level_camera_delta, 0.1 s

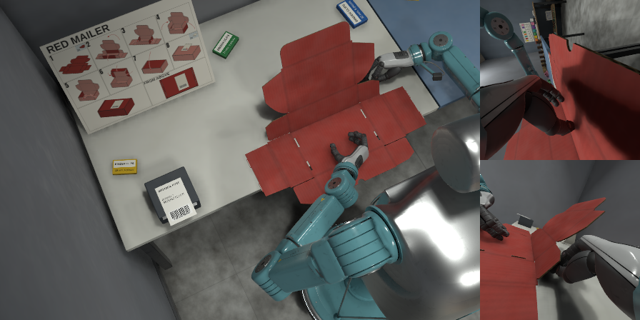R 405 1318 730, -51 79 -35, -86 -50 11, 0, tips 13 51 120, 22 44 123, 3 51 126. L 306 1325 536, -30 57 76, -90 9 -42, 45, tips 15 -17 125, 21 -77 126, 4 -77 125. Base. Camera 2122, 0 94 34, 100 0 0

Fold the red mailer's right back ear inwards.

R500500501t501499500i499500501m501496498 L500509498498500499485t514495499i501501500m500500500 B500500500
